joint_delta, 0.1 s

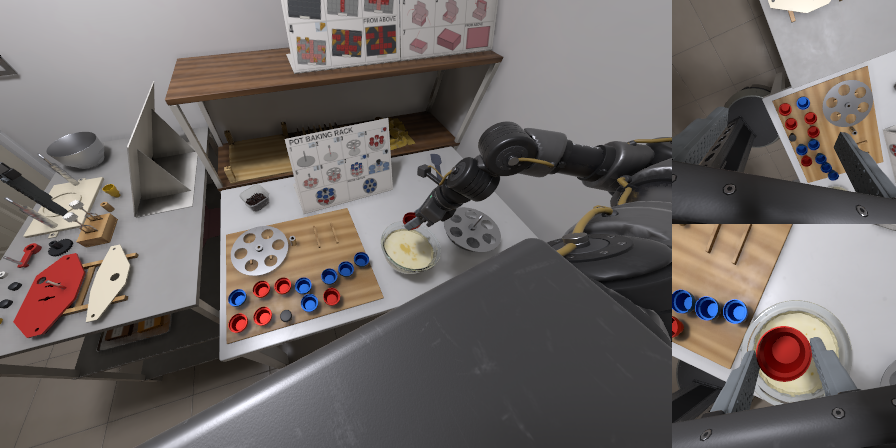R joints 35 81 -44 134 -69 -18 108, 377 -410 980, 31 16 -94, 45 -89 0, 53. L joints 145 35 -132 115 -68 37 -154, 460 300 1242, 0 0 -100, 72 -69 0, 110. Torso joints 825. Base. Head -26 54. Camera 116 -32 1511, 53 -25 -81, -43 -90 0

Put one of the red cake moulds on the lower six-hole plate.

R452580492430605533464487 L500500500499500500500500 B500500500
